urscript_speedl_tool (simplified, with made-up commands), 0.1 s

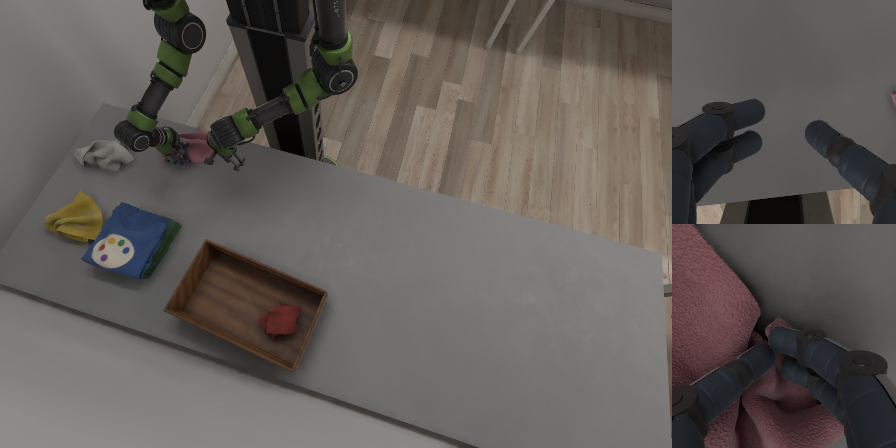R -577 1034 634, 0 100 -1, -52 -1 -85, 0, tips 0 -15 145, 12 -1 146, -12 4 147. L -362 973 584, 0 100 0, -85 0 52, 26, tips 0 22 146, 12 -21 147, -12 -21 147. Base. Camera 1835, 1 94 34, 100 -1 0

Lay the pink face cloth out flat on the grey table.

right: speedl(in_tool([0.007, 0.011, -0.045, -0.13, -0.04, 0.00]), a=5)
right: rq_move(255)
right: set_thumb([0.000, 0.000, 0.000])
right: set_index([0.000, 0.000, 0.000])
right: set_middle([0.000, 0.000, 0.000])
left: speedl(in_tool([0.000, 0.000, 0.000, 0.00, 0.00, 0.00]), a=5)
left: rq_move(202)
left: set_thumb([0.000, 0.000, 0.000])
left: set_index([0.000, 0.000, 0.000])
left: set_middle([0.000, 0.000, 0.000])
set_base([0.000, 0.000, 0.00])
